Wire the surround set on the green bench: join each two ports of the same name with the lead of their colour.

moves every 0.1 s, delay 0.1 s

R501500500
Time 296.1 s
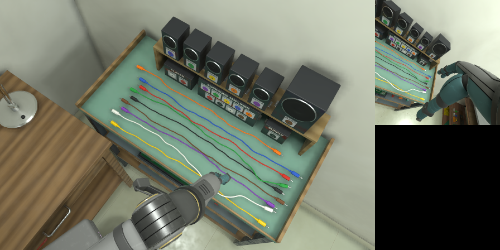C568 R509667278500600500580500561080t513490603i518589604m503590605e429648220

R501497500
R501490500e500491500
R501481500e500482500
R501473500e500474500
R501471500e500471500
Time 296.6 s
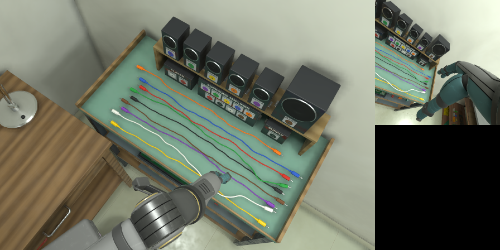C568 R509664278500600500580500561080t513490603i518589604m503590605e429647220

R501474500e499471499
R501482500e499479499
hold
hold
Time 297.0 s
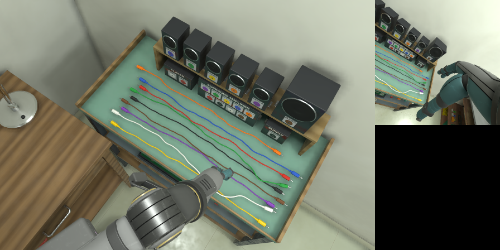C568 R509656278500600500580500561080t513490603i518589604m503590605e429638220

hold
hold
hold
B502500501
B509499508
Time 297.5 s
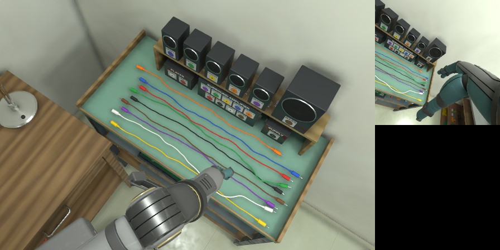C568 R509655278500600500580500561080t513490603i518589604m503590605e429637220

B522499519
B537499531
B549499541
B557498548
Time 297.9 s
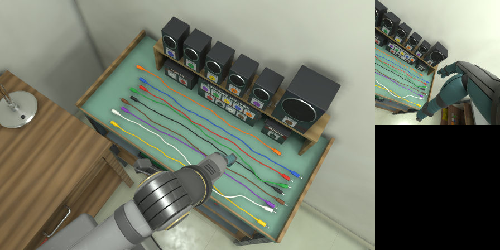C568 R512655287500600500576500565080t513490603i518589604m503590605e435637226

B561498552
B562499553
B559499551
B553499545
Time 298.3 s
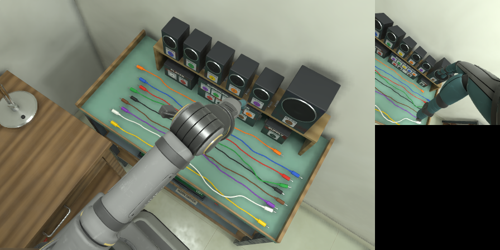C568 R520655316500600500566500575080t513490603i518589604m503590605e453637244

B543498536
B530499525
B515499514
hold
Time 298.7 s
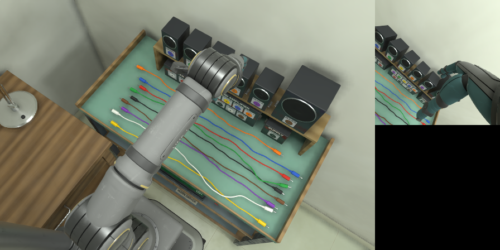C568 R523655340500600500557500582080t513490603i518589604m503590605e464637259

hold
hold
hold
hold
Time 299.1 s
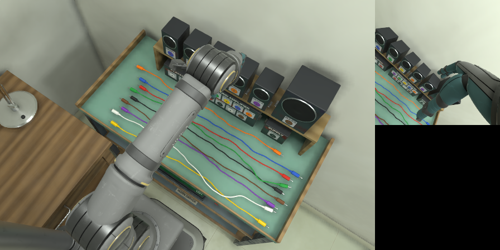C568 R522655340500600500557500582080t513490603i518589604m503590605e464637260

Rm500499500
Ri498500500m500484499
Ri496500500m500463488
Ri496500500m501452468
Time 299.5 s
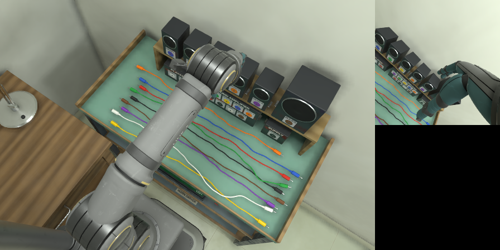C568 R522655340500600500557500582080t513490603i518589604m503586605e464637260

Ri497500500m502462462
Rm502482471
hold
Rm500498494
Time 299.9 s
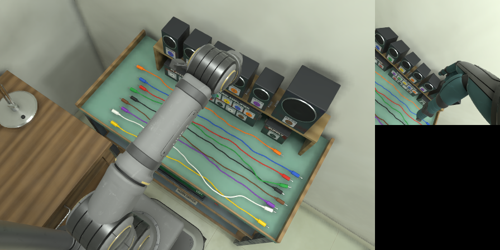C568 R522655340500600500557500582061t513490603i513589604m505537570e464637260

Rm500500496
R503501501m500500497
R509508504500499498500
R521519509501497496500
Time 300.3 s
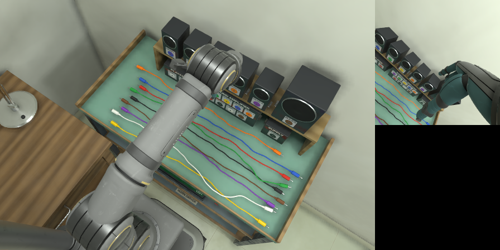C568 R522655340500600500557500583061t513489603i513589604m505537563e464637260

R536535513501495493500
R552552515501494489500
R567567512501494485500
R578581503499495481500
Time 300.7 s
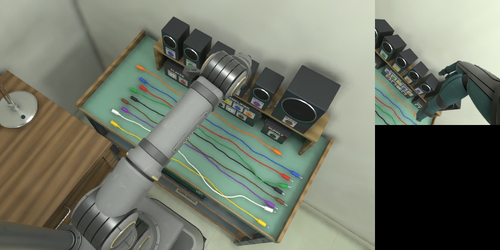C568 R532664344506600501553496585061t513489603i513589604m505537563e467637263

R584591489497497477500
R585597471493500474500
R581598453489503473500
R572594438485506473500
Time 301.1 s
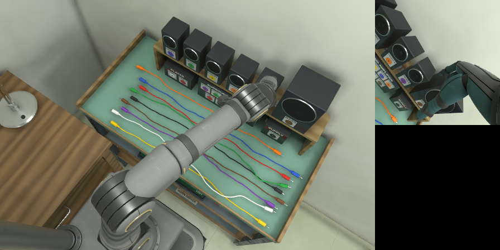C568 R557690343528596499547487587061t513489603i513589604m505537563e474639270

R563585424482509474500
R560579413480512478500i482484507e527513515
R508501499501500502500i470470519e499500500 B500500500
R498486517505498506500i451460536e494498501
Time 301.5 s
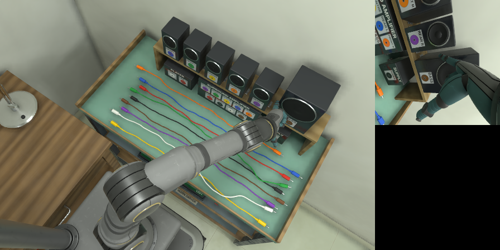C568 R572714328556582486542487590075t513489603i557617571m505537563e481641272

R491481533i452452539 B500500500
Ri491486505
Ri502505499
Rt500501500i503505499
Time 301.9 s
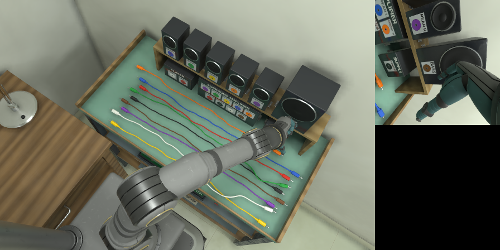C568 R573713330553584489542486590055t513489603i509578606m505537563e481641272

R498498498500501501500t500506501i503497500
R495499492499502500500t500511501i502488500
R491504482497503498500t500515501i501489500
R489510473496504496500t500513500i500490499
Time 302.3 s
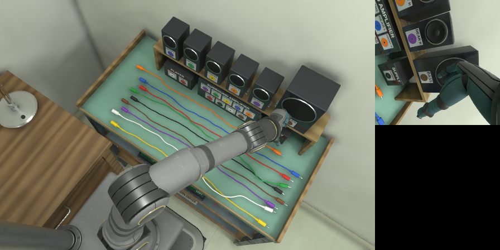C568 R571711331551585490542486590050t513495604i513579606m505537563e478640272

R496522468494505495500t500512500i500489500
R507535468493505495500t500512500i500488500
R518546470492506495500t500512500i500489500
R525552472492506494500t500510500i500495500
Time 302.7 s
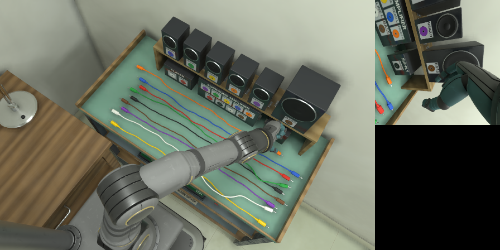C568 R568716322555582483546488588028t513510604i513565605m505537563e475639273

R527553474493506494500t500499500
R526551476493505494500t500507499i501489498m500500499
R521542481494504496500t500501500i500498500m499500500
R515532486496503497500t500504500m499500500
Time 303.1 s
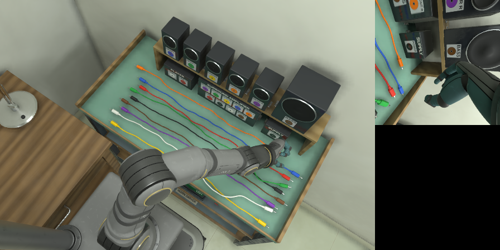C568 R577732314558577473551492586018t513516605i513558605m505537562e483645282

R510519491t500508499i500495499m500500499
R505510495499501499500t499500500i500502500m501500500
Rt500501500
Rt500498501m500500501
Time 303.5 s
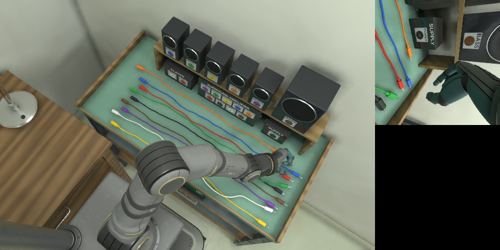C568 R581740310559574468553494585009t513523604i513553604m505537562e488649286

Rt500499500
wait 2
R502503500
R505507500
R509517499499500499500
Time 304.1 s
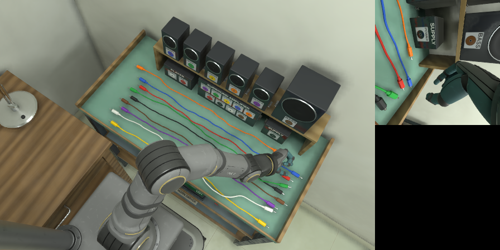C568 R581741310559574468553494585013t513521604i513558605m505537563e489649287

R514527498499499499500
R515537498
R513542498499498499500
R508539499
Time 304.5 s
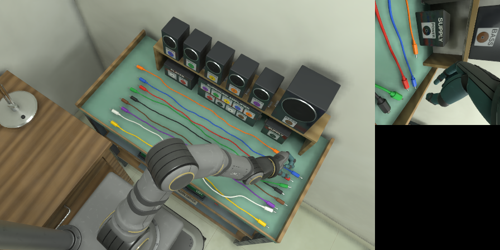C568 R584748309560573468552495585013t513521604i513558605m505537563e494654290

R504530499499499499500
R501519500
hold
hold
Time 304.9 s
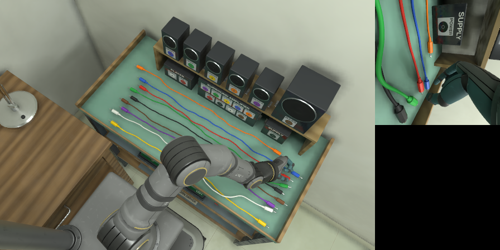C568 R586758309561572468551495586013t513521604i513558605m505537563e500661293

hold
hold
R500503500
R500506500
R500510500
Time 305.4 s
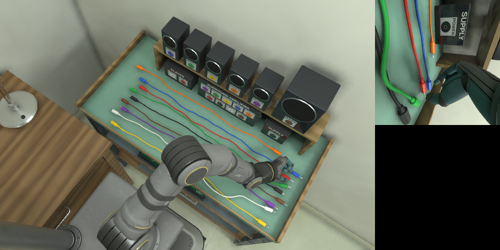C568 R586760309561572468551495586013t513521604i513558605m505537563e500662294

R500513500
R500513500
R500511500
R500507500
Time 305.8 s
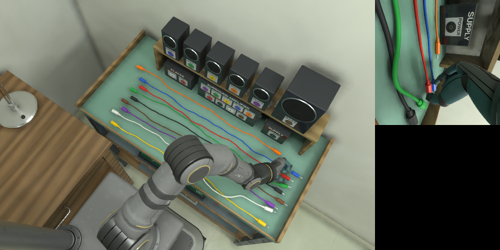C568 R586763309561572468551495586013t513521604i513558605m505537563e501664295

hold
hold
hold
Rt501502500i499499500
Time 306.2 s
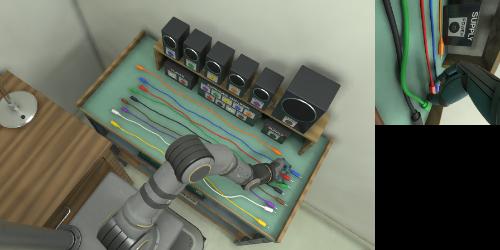C568 R586765309561572468551495586013t511521604i513558605m505537563e502666296

Rt501504500i499497500
hold
Rt501504500i500496500
Rt502504500i501496500
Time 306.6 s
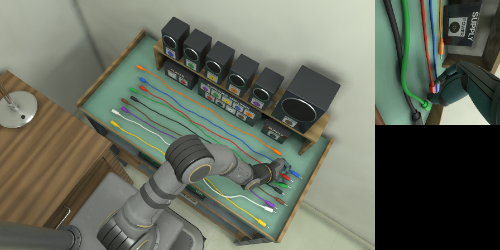C568 R586765309561572468551495586010t511523604i512556605m505537563e502666296

Ri501496500
Rt502504500i501496500
Rt502504500i500496500
Rt502504500i500496500
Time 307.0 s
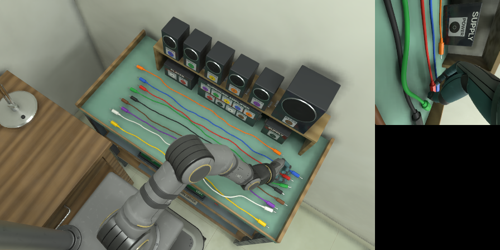C568 R586765309561572468551495586006t511526604i513552605m505537563e502666296

Rt501504500i500495500
Rt502503499i501497499
Rt502508498i501492497m500500498
Rt503513496i502488495m500500497
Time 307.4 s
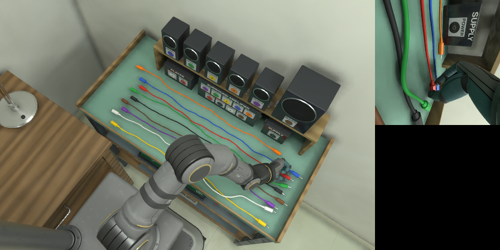C568 R586765309561572468551495586003t511528605i513550606m505537563e502666296

Rt502513495i502488495
Rt503514495i502488495m500500497
Rm500500497
hold
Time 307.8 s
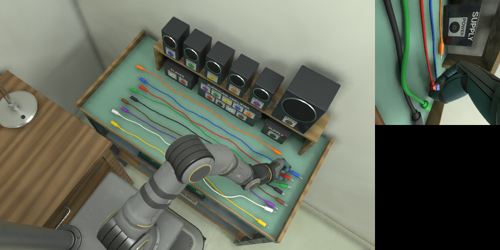C568 R586765309561572468551495586001t511529604i513549605m505537560e502666296

Rm500500497
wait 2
R500496500500498500500m500500498
R499491500500496500500
R493484500500492500500t502511497i502490497m500500498
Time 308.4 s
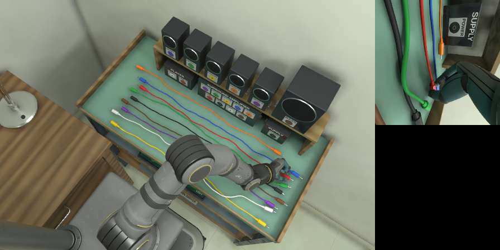C568 R586765309562572468550495586001t512529604i513549605m505537555e502666295

R484478502500488500500t501507498i501494498m500500498
R469476504500483500500t501506499i501495499m500501499
R456475506500479500500
R446475508500477500500t501507498i501493498
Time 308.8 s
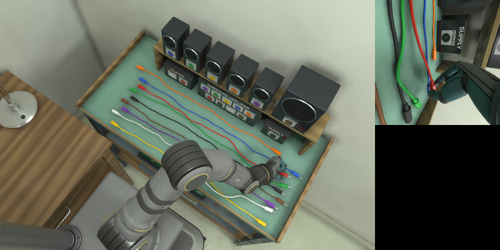C568 R580758310566572477538495592002t512528604i514549605m505537553e500659290

R441476509500475500500t501509497i501491497
R439476509500475501500t501510497i501489496
R439476510500474501500t502511497i502488496m500500499
R440476511500475501500t502512496i502487495
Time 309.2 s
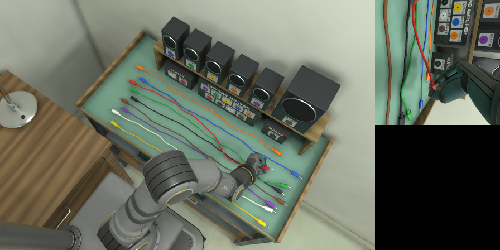C568 R562750313569572494513495599002t512529604i513549605m505538553e492649282

R443477514500474501500t502513496
R448480522500475501500
R454484528500474501500
R457489533500474501500
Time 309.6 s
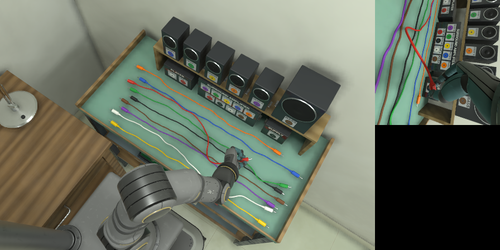C568 R544743319568572513485495599002t512529604i513549605m505538553e482642273

R458494533500474501500
R459499533500475501500
R459504533500475501500t502509497i502492497
R464509539500475501500t501506498i501495498
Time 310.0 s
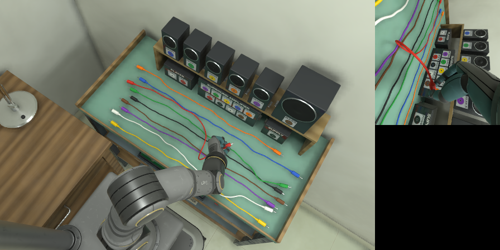C568 R531741330561572532459495591002t512529604i513549605m505538553e479640272

R469513545500475500500m500500501
R474515552500474500500
R477517555500475500500m500499502
R478517557500475501500
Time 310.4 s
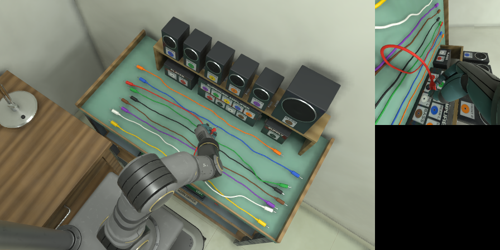C568 R521745345550573547435496576002t512528604i514549605m505538553e482643278

R480518556500476501500t501507498i501493498m500500501
R486519552500480501500t501509497i501491497m500501499
R493521545501485500500t501510497i501490497
R502522537501490500500t502511496i502489496
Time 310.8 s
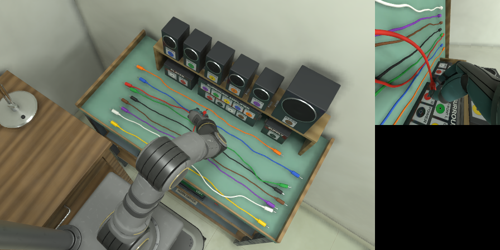C568 R514751363537573557418495558002t511529604i513549605m506538554e489651289

R508521529t502512496i502487496
R511517522t502513496i502487495
R510511516t502509498i501491497m500500499
R507505510t502505499i501494498
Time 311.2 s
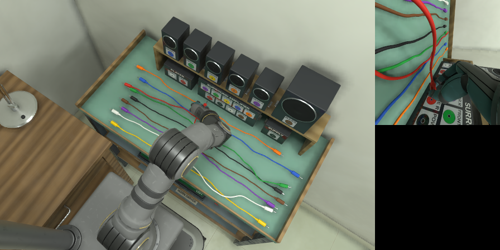C568 R516758372533573560415495552002t511529604i513549605m506538553e494659297

Rm500500501
R502500502t501506498i501495498
Rm500499502
hold
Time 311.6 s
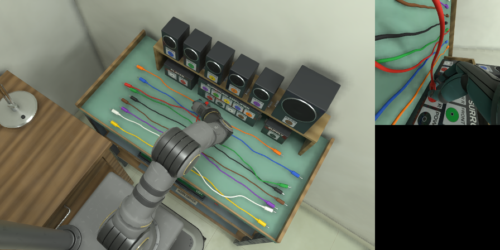C568 R518758374533573560415495552003t512528604i513549605m506538554e495661298

hold
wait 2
R500501502
R500502505
R500503507
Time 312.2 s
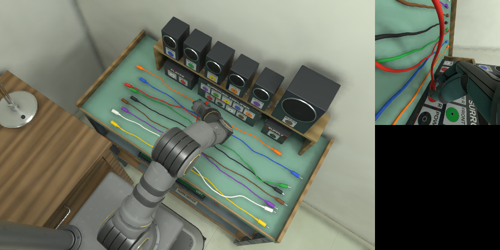C568 R518758374533573560415495552002t512528604i513549605m506537554e495662298

R501503508
R502501507
R503500506
R503500504t501507498i501494498
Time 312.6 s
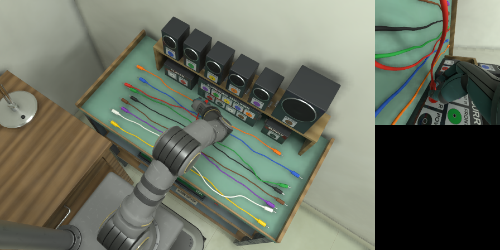C568 R518759376533573560415495552002t512528604i513549605m506537554e495663300

Rt500508498i501492498
Rt499509497i501491497m500501499
Rt499511497i502489497
Rt499512496i502488496
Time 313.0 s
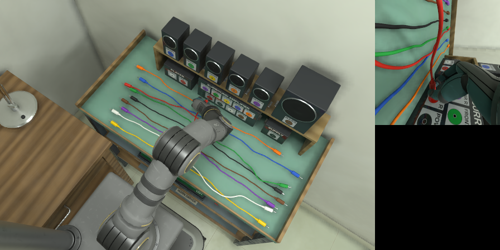C568 R518759377532573560415495552002t513529604i514549605m506537554e495663300

Rt499513496i502487495m500500499
hold
R502500501
R501500500
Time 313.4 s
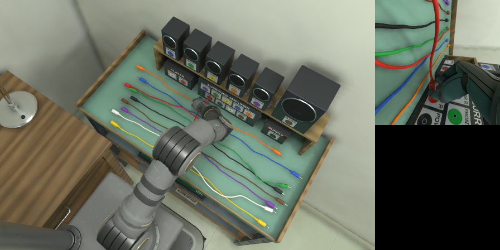C568 R518759377532573560415495552002t513529604i514549605m506538553e495663300

R499500498
R498499497
R498499496
Rt501509497i501492497
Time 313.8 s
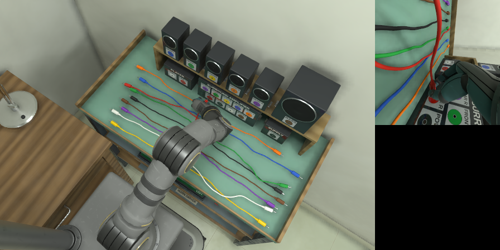C568 R517759377533573560415495552002t511529604i514549605m506538553e495663300

R499500498t501506499i500495499
Rm500500501
hold
Rt502506498
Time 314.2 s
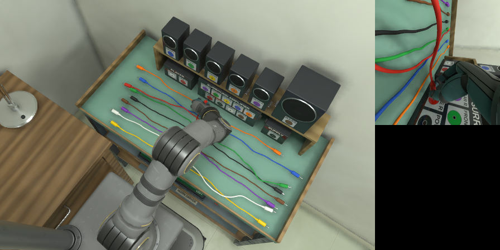C568 R517759376533573560415495552002t510529604i513550606m506538553e495662299

hold
R501500500
R503500501
R505501503
